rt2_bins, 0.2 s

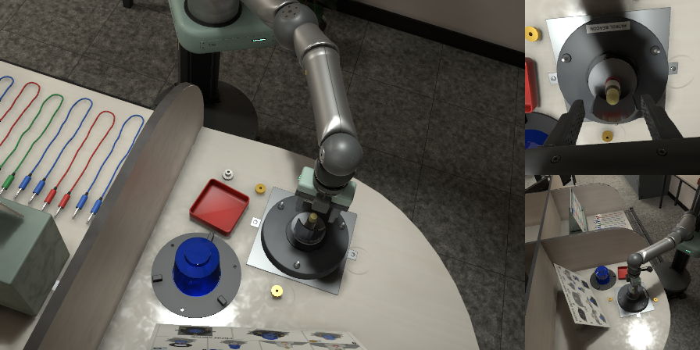R 757 70 146, 0 0 -100, 53 85 0, 65. Base. Camera 1218 -300 1169, -47 23 -85, 25 96 12

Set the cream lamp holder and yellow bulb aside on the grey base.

0 129 128 109 128 128 127 169 128 128 128
